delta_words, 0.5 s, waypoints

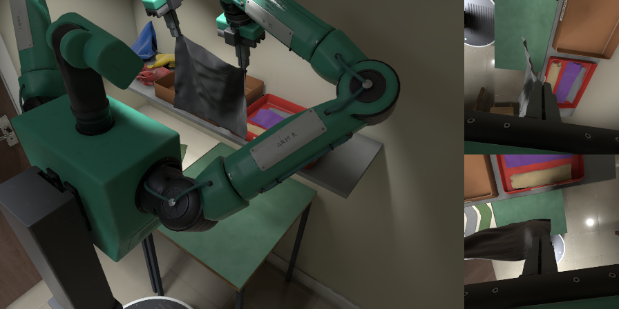R 43 414 845, 14 97 19, 80 1 -60, 2. L -150 399 991, 23 97 12, 57 -23 79, 2. Base. Camera 1960, 2 66 75, 100 -3 0

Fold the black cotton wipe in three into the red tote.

R up 20 tipaway 0 close 2 L up 21 away 1 close 2 B500500500
